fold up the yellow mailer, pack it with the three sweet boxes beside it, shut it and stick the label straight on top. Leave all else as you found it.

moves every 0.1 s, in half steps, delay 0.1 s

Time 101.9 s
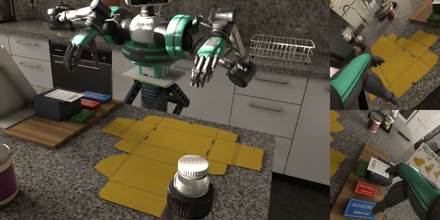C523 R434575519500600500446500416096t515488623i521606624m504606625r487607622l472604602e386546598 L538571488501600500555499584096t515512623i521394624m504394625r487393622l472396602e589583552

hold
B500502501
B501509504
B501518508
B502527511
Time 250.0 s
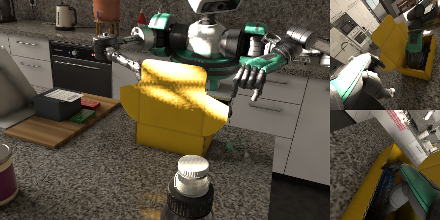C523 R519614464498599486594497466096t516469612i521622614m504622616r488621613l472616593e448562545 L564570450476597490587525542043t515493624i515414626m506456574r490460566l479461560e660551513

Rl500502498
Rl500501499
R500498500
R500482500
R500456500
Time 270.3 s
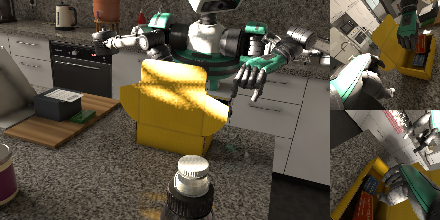C523 R520589466494598482594500467026t515524625i521569625m504560626r488560621l472559609e449558544 L564570450476597491587525542043t515493624i515414626m506456574r490460566l479461560e660550513

Rt499506500i500495500m500494500r500495500l500495500
Rt499506500i500494500m500494500r500495500
Rt500506500i500494500m500495500r500495500
Rt500507500i500494500r500496500
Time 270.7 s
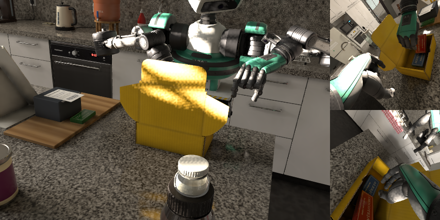C523 R520589466494598482594500467012t515531625i521562626m504553626r487554621l472554609e449558544 L564570450476597491587525542043t515493624i515414626m506456574r490460566l479461560e660550513

Rt500507500i500494500
Rt500507500i500494500
R500498500499504502500t500497500i500502500m500510500r500508500l501506500
R499498502498512504500t500490500i500510500m500516500r500511500l500514500
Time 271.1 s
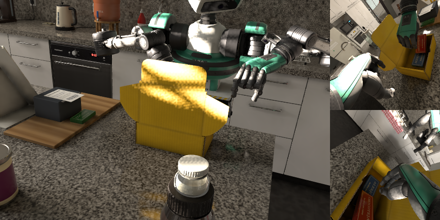C523 R520589466494598482594500467000t515539625i521555626m504551626r487551621l472554609e449558544 L564570450476597491587525542043t515493624i515414626m506456574r490460566l479461560e660550513

R498498504496522507500t500484499i500517500m500521501r500515500l499517500
R496498503494534511500t500482500i500518500m500519500r500515500l500518500
R495496502493544514500t500481500i500518500m500513500r500517500l500517500
R495496502492554516500t500482500i500516500m500514499r500519500l500518500
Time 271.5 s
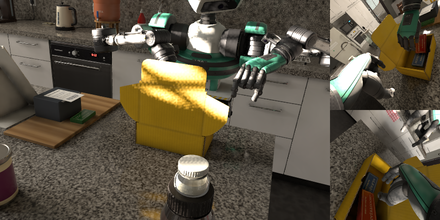C523 R518589466484597482586505448037t515521625i521573626m504574626r487569621l472574610e448555545 L564570450476597491587525542043t515493624i515414626m506456574r490460566l479461560e660550513

R494496503491558518500m500512500r500516500l501513500
R495496502489558517500
R496496500490552515500m500504500e525466482
R496498500493544514500
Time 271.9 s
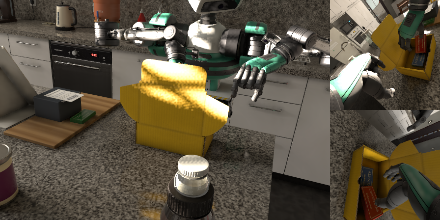C523 R516588466465592485556508418065t515507625i521586626m504587626r487587622l473588610e450549543 L564570450476597491587525542043t515493624i515414626m506456574r490460566l479461560e660550513

R496502503494540512500
R497506501494538511500
R496508500494536511500
R496508500494534511500
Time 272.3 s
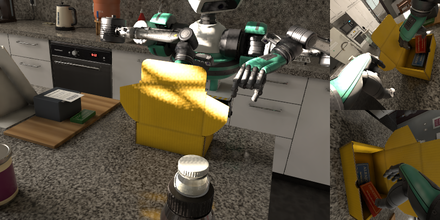C523 R515588467454588494528508404066t515506624i521587626m504588626r487588622l473588610e456544539 L564570450476597490587525542043t515493624i515414626m506456574r490460566l479461560e660550513

R496508500494534511500
R496508500494536511500
R496508500496536512500
R496508500495534513500
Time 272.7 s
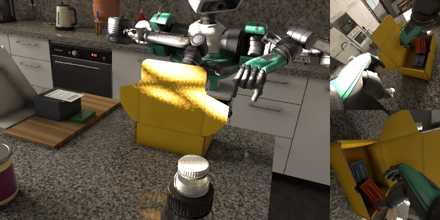C523 R513590467446584503502505400066t515506624i521587626m504588626r487588622l473588610e464544534 L564570450476597490587525542043t515493624i515414626m506456574r490460566l479461560e660550513

R496508500494534512500e541498481
R496510500494532511500e541498483
R496506500495528509500
R497504501496522507500
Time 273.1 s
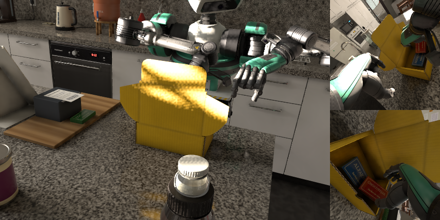C523 R512592467441580514477500403066t515506624i521587626m504588626r487588622l473588610e473544530 L564570449476597490587525542043t515493624i515414626m506456574r490460566l479461560e660551513

R497504501498514504500
R497502501499506502500
hold
hold
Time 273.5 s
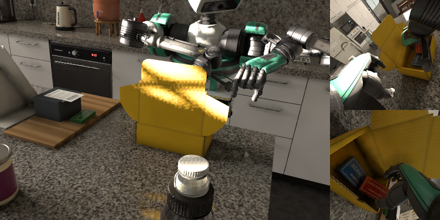C523 R512593467441579518468498405066t515506624i521587626m504588626r487588622l473588610e476544529 L564570449476597490587525542043t515493624i515414626m506456574r490460566l479461560e660551513

R488514505
R477530509
R475534509
R478528507
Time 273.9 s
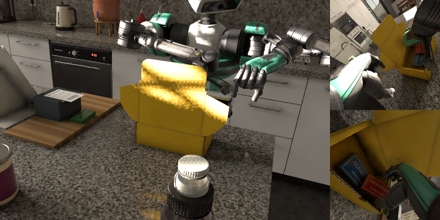C523 R508597468441579518468498405066t515506624i521587626m504588626r487588622l473588610e474546529 L564570450476597491587525542043t515493624i515414626m506456574r490460566l479461560e660551513

R483524507
R486518506
R493510505
hold
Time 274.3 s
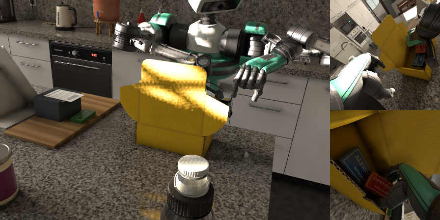C523 R505601470441579518468498405065t515507625i521587626m504588626r487588622l473588610e470548530 L564570449476597491587525542043t515493624i515414626m506456574r490460566l479461560e660551513

R499500502
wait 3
Rt500499500
hold
hold
Rt500504500i500497500m500495500r500495500l499498500
Rl499498500
Rt500504500i500497500m500495500r500495500l499499499
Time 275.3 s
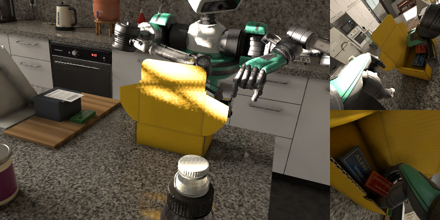C523 R505602470441579518468498405062t515508625i521585626m504585626r487585622l473585610e470549530 L564570449476597491587525542043t515493624i515414626m506456574r490460566l479461560e660551513

R499498502t500504500i500496500m500495500r500495500l499502499
Rt500504500m500495500r500495500l499503498
Rt500504500i500496500m500494500r500495500l499505498
Rt500504500i500495500m500494500r500495500l499508498
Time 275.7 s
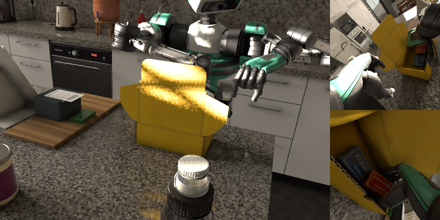C523 R505601470441579518468498405052t515513625i521581626m504579626r487579622l473582611e470549531 L564570450476597491587525542043t515493624i515414626m506456574r490460566l479461560e660551513

Rt500499500i500495500m500499500r500495500
Ri500494500r500499500
Ri500497499r500501500
Rt500506499m500497499r500499500
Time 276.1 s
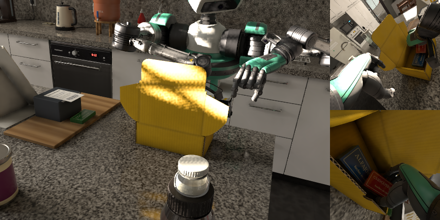C523 R505601470441579518468498405050t515511625i521576626m504577626r487576622l472590609e470549531 L564570449476597491587525542043t515493624i515414626m506456574r490460566l479461560e660551513

Rt500512499i500497499m500496499
Rt500514499i500495500m500495499
Ri500494499r500498500
Ri500493499
hold
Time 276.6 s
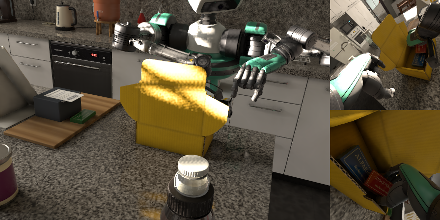C523 R505601470441579518468498405047t516514625i521576625m504576625r487576622l472590609e470549531 L564570450476597490587525542043t515493624i515414626m506456574r490460566l479461560e660551513

hold
Rr500498499
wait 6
R507492495499502493500
R515486492499502484500
R519492490496502478500e494498503
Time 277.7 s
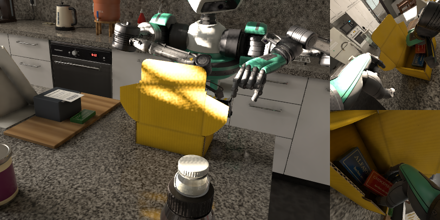C523 R506600469444581518467499405047t516514625i521576625m504576625r487576621l472590609e470549531 L564570449476597491587525542043t515493624i515414626m506456574r490460566l479461560e660551513

R518500487491502470500
R518504487488500467500
R517504489487500468500
R518506487487500468500
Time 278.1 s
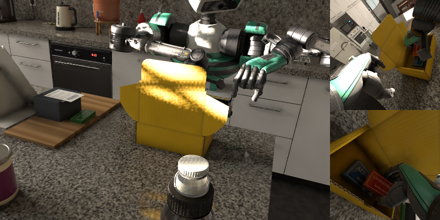C523 R511601466463592513467500406047t516514625i521576625m504576625r487576621l472590609e467550532 L564570450476597491587525542043t515493624i515414626m506456574r490460566l479461560e660550513

R518508487488500467500
R514512490490500468500
R514512491489500469500
R513514493489500474500
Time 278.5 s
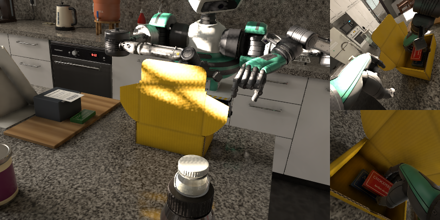C523 R515604463486599505467500406047t516514625i521576625m504576625r487576621l472590609e461555535 L564570449476597491587525542043t515493624i515414626m506456574r490460566l479461560e660550513

R510514494493500478500e482514513
R506518497496500487500
R503520499497500494500
R500514500
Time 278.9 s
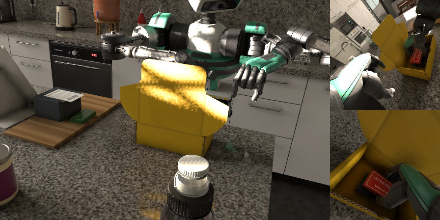C523 R518607462500600500467500406047t516514625i521576625m504576625r487576621l472590609e457559537 L564570450476597490587525542043t515493624i515414626m506456574r490460566l479461560e660550513

R500504500
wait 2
Rt500506500i500497500m500498500r500499500
Rt500499500i500499500m500499500r500499500
Ri500501500m500501500r500501500l500501500
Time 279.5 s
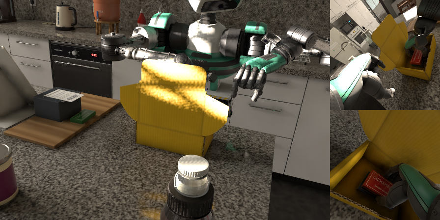C523 R518609462500600500467500406048t516513625i521576625m504576625r487576621l472590609e457560538 L564570450476597491587525542043t515493624i515414626m506456574r490460566l479461560e660550513

Rt500498500i500502500m500502500r500502500l500502499
Rt500498500i500503500m500503500r500503500l500503499
Rt500497500i500503500m500503500r500503500l500504499
Rt500491500i500509500m500510500r500510500l500507497
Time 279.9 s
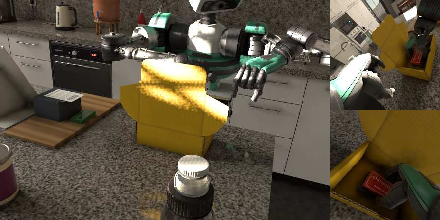C523 R518609462500600500467500406052t516511625i521578625m504578626r487577621l472590609e457560538 L564570450476597491587525542043t515493624i515414626m506456574r490460566l479461560e660550513

Rt500485499i500514500m500514500r500515500l500508497
Rt500482499i500515500m500518500r500516500l500513493
Rt500484498i500518499m500518499r500518500l500517490
Rt500488497i500516498m500516499r500514499l499517488
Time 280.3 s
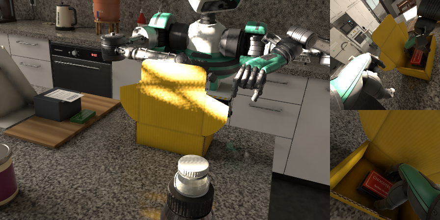C523 R518609462500600500467500406080t515497624i521592626m504592626r487592622l472599605e457560538 L564570450476597491587525542043t515493624i515414626m506456574r490460566l479461560e660550513

Rt500495498m500511498l500509494
Rt500496498m500508498r500506499
Rt500494498m500507498
Rt500493498m500508498l499501499
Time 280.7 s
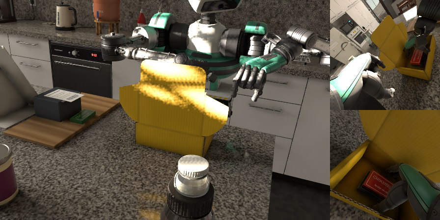C523 R518609462500600500467500406096t515491623i521608623m504604625r487606621l472612596e457560538 L564570450476597490587525542043t515493624i515414626m506456574r490460566l479461560e660550513

R500498500t500492498
Rt500491498m500509498l499501499
R500496500t500490497
R499480502m500509498
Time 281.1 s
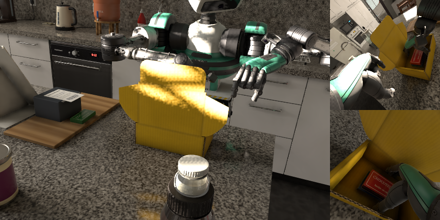C523 R518609462500600500467500406096t515490623i521608623m504605625r487608621l471613596e457560538 L564570449476597491587525542043t515493624i515414626m506456574r490460566l479461560e660550513

R500454504t501489496m499509497
R498426508t501488496m499509497l501499501
R491400513501500503500t501489496m499509497l501498502e494452503
R465404529503500511500l500496503e481446515
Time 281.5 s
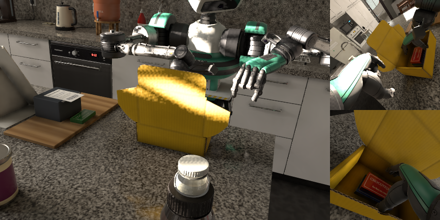C523 R518600463500600499467499406096t515485622i521608623m504611624r487608621l471613595e456557538 L564570449476597491587525542043t515493624i515414626m506456574r490460566l479461560e660550513

R428432548507500522500m500502499l500496503e463458532
R399460556510500528500t500502501m500499500l500496503e451468547
R384478554511502531500t500506502l500496503
R379492550511502531500t500507503m500495502l500497502
